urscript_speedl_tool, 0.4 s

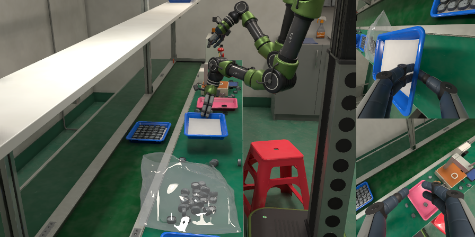R 175 386 2114, -46 80 38, 63 0 78, 26, tips 0 -22 145, 12 21 146, -12 21 147. L 112 626 1681, -27 76 -59, -8 60 80, 0, tips 0 6 143, 12 -7 145, -12 -7 145. Base. Camera 749, -1 36 93, 100 2 0

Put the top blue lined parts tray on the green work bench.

speedl(in_tool([0.000, 0.000, 0.000, 0.00, 0.00, 0.00]), a=5) # right
rq_move(202) # right
set_thumb([0.000, 0.000, 0.000]) # right
set_index([0.000, 0.000, 0.000]) # right
set_middle([0.000, 0.000, 0.000]) # right
speedl(in_tool([-0.078, 0.243, -0.048, -0.06, 0.01, 0.04]), a=5) # left
rq_move(255) # left
set_thumb([0.000, 0.000, 0.000]) # left
set_index([0.000, 0.000, 0.000]) # left
set_middle([0.000, 0.000, 0.000]) # left
set_base([0.000, 0.000, 0.000])
